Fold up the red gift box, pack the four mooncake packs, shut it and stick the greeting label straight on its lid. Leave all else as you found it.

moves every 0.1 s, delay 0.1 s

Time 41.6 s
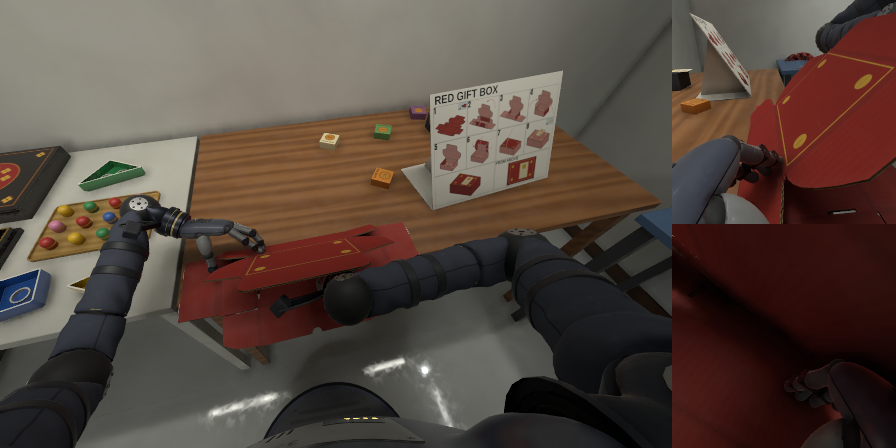C551 R493643317498600508478492597096t516489623i521606624m504606625r487607622l472604602e578601309 L443635326547575454414529458096t515512623i521394624m504393625r487393622l472396602e401617264 E491552

L500501503491493492500
Rm502482502 L499499504495492494500
Rt499503500 L499498505502491499500i499501500
Rm502483502 L499498507509491504500i499500500m500501500
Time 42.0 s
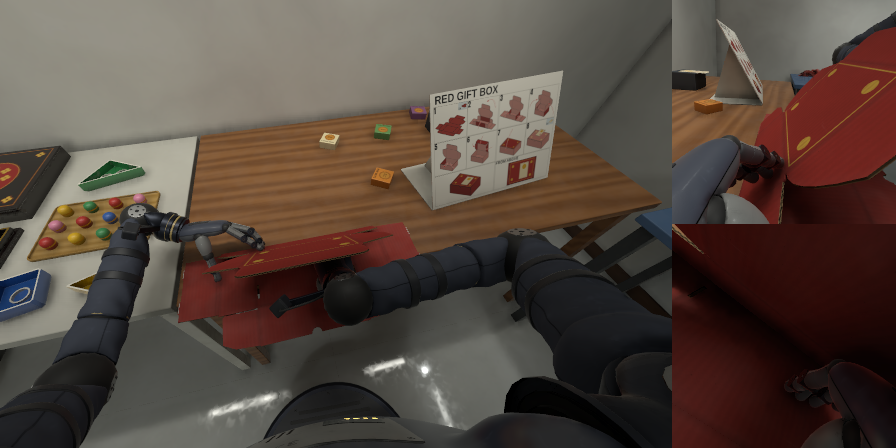C551 R493643317498600508478492597096t516489623i521606624m504606625r487607622l472604602e578601309 L444634327559565452421532448096t515512623i521395625m503396626r487393622l472396602e402619263 E491552

L499498508513491507500m500499500
L499498508513490508500m501497499
L497500508510490507500m501496499
L494501510507489505500
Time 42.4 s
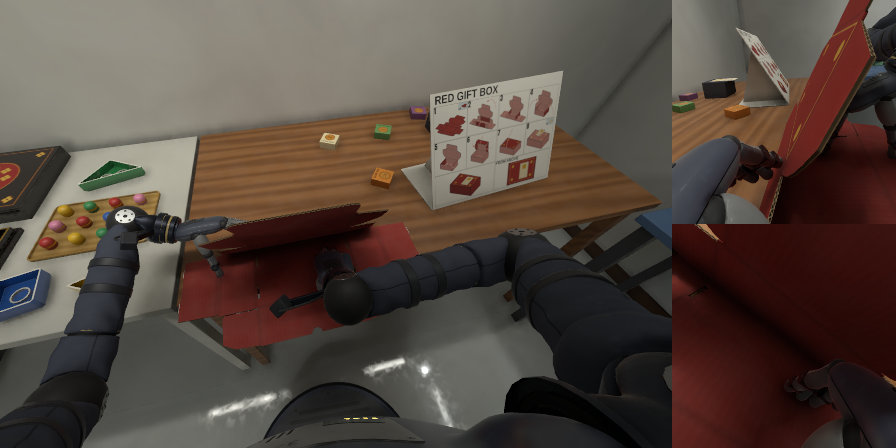C551 R493643317498600508478492597096t515490622i521606624m504607625r487607622l472604602e578601309 L443633330558576472426535442096t515512623i520394624m504396626r487393622l472396602e401621256 E491552

Rm503482503 L492503513502489502500
L490505514496488499500i501501500
Rt500502501 L489506512494486499500
L491505508495484500500i501500500
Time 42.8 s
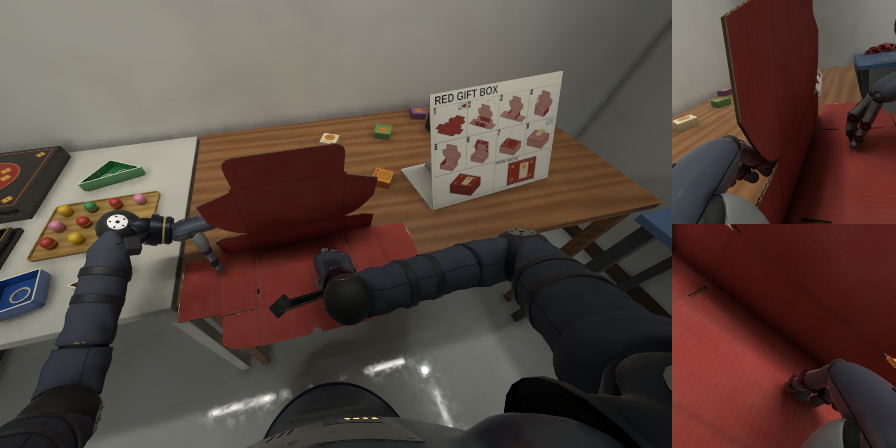C551 R493643317498600508478492597096t515490622i521606624m504607625r487607622l472604602e578601309 L440634336559579484435534432096t515512623i520395624m504394625r487393622l472396602e400622253 E491552

L492504505495482500500i500499500
L492504504495482500500
L492504504496482500500
L491503504496482500500
